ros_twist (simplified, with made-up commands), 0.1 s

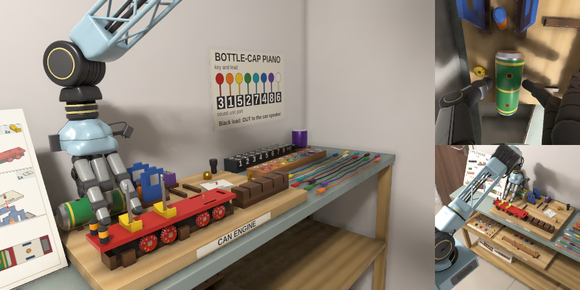R 852 278 64, 1 0 -100, -99 -12 -1, 61, tips 0 -43 176, 30 124 158, 0 41 178, -30 124 157. Camera 229 402 280, 80 -57 -19, -59 -81 -6

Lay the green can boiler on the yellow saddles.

twist: {linear: {x: 0.000, y: 0.000, z: 0.000}, angular: {x: 0.00, y: 0.00, z: 0.00}}
gripper: {position: 0.052}
thumb: {thumb_x: 0.000, thumb_y: 0.000, thumb_z: 0.000}
index: {index_x: 0.000, index_y: 0.000, index_z: 0.000}
middle: {middle_x: 0.000, middle_y: -0.010, middle_z: 0.000}
ring: {ring_x: 0.000, ring_y: 0.000, ring_z: 0.000}
